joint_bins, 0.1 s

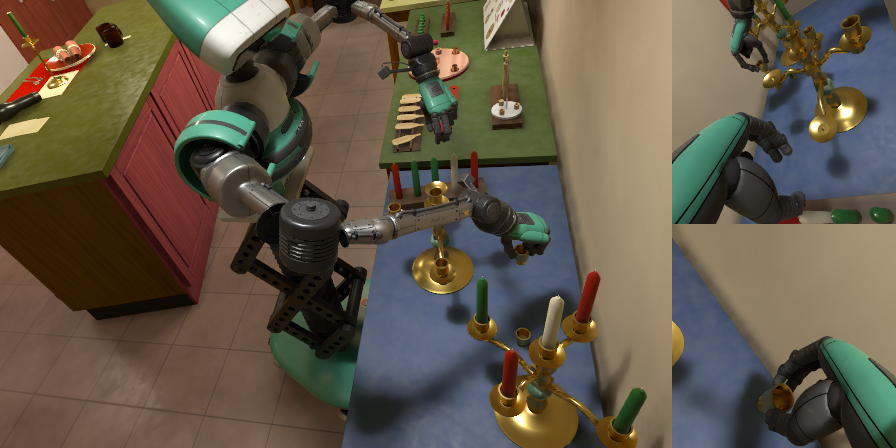R joints 96 44 -114 85 78 -33 27, 595 -170 199, 1 1 -100, 91 41 1, 23, tips 15 25 124, 23 64 125, 6 63 125, -10 43 56, -22 42 51. L joints 102 74 -108 124 96 -46 -14, 399 166 274, 0 1 -100, -49 87 1, 42, tips 16 -18 124, 23 -75 125, 6 -75 125, -10 -40 66, -21 -39 60. Torso joints 343. Base. Camera 503 -861 1022, -29 65 -70, 96 20 -22

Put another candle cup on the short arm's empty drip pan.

130 130 132 132 140 124 109 21 128 128 128 128 128 128 128 128 128 128 128 128 128 128 128 128 128 128 128 128 128 128 112 128 128 128 128 128 128 128 128 128 128 128 128 128 128 128 128 128 128 128
